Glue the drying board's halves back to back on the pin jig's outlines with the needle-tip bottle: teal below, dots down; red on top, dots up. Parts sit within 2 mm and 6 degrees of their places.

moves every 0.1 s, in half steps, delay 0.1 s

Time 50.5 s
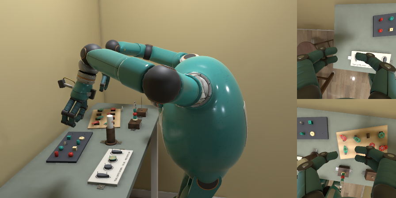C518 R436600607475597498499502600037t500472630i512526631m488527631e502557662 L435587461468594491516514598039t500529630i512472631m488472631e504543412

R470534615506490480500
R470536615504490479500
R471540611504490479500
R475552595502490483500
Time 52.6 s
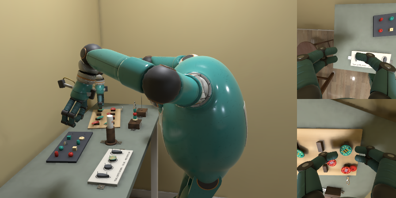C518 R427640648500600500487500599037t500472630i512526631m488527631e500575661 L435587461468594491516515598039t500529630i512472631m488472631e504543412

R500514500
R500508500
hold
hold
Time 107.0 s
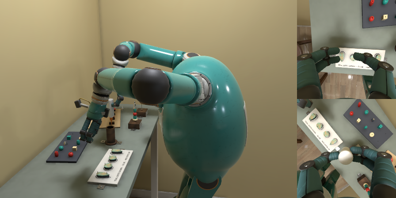C518 R456599528475594477432500573022t500477629i512516631m488517631e476548615 L442605479469595498518507598029t500524629i512478631m488478630e495544415

R522550414 L473432531503500504500
R515558445 L477444526501500503500
R508552471 L483456520
R502538488 L487472511502500501500
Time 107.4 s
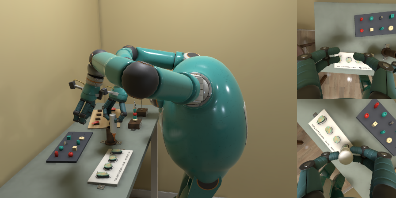C518 R459611514475594477432500574022t500477629i512516631m488517631e473553602 L437592485468595500517506598029t500524629i512478631m488478630e490541419

R500522496 L494484508
hold
L500500500
hold
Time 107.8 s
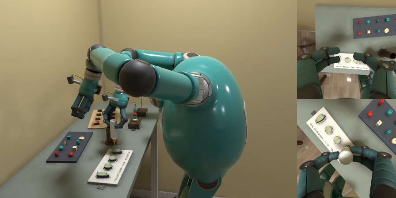C518 R459613514475594477432500573022t500477629i512516631m488517631e473555601 L436590486467594500518506598029t500524629i512478631m488478630e489541420

hold
hold
hold
L498502499
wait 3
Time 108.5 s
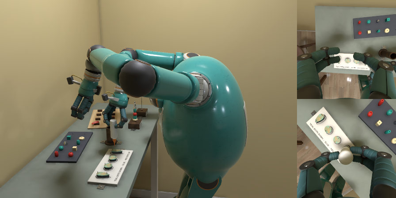C518 R459613514475594477432500573022t500477629i512516631m488517631e473555601 L435590486467594500517506598029t500524629i512478631m488478630e489541420

R499506502504500502500 L501500494
R499514502507500504500 L501498485
R498520499 L499496475497500501500
R501520498 L500496466496498500500
R503514499 L499494454496498500500
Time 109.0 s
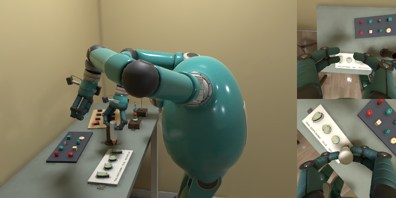C518 R459616514473594480432497573022t500477629i512516631m488517631e473555600 L436590483467594500517506598029t500524629i512478631m488478630e492541418

R503504499 L497492444494500499500
R505500498 L498492434493500501500
R510500498 L498492425493498501500
R512500499 L499490420491498500500
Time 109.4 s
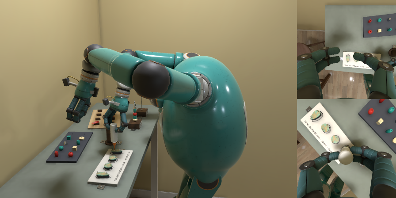C518 R460618514473594480432497573022t500477629i512516631m488517631e473556600 L435588471467594495517511598029t500524629i512478631m488478630e499541414

R510498498 L498490418492498498500
R510498498 L498490418492498498500
R510500498 L498490422491498500500
R508500497 L497492431491498500500
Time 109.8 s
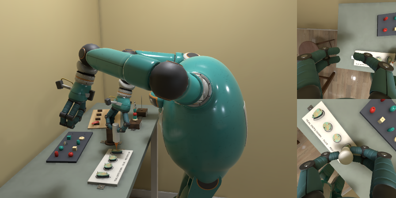C518 R462618513473594480432497573022t500477629i512516631m488517631e473556599 L435586453468594490516516597029t500524629i512478631m488478630e509540411

R505498498 L499492441494500499500
R501490498 L499494450496500500500
R498482495 L498494461496498500500
R491482475 L499496472
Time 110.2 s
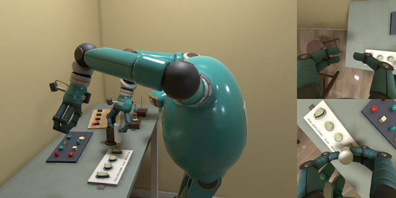C518 R463616513473594480432497573022t500477629i512516631m488517631e473555598 L435584439468594485515521597029t500524629i512478631m488478630e516540409

R485488454 L500498482
R484498444 L500500491
R485506447
R488516467
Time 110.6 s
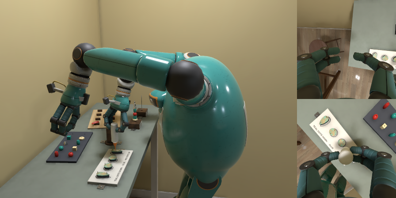C518 R460615503474594480432497573022t500477629i512516631m488517631e474555588 L435584435469594484515522597029t500524629i512478631m488478630e517540409

R496520487
R499514497
R499504497 L500500500
R498500495
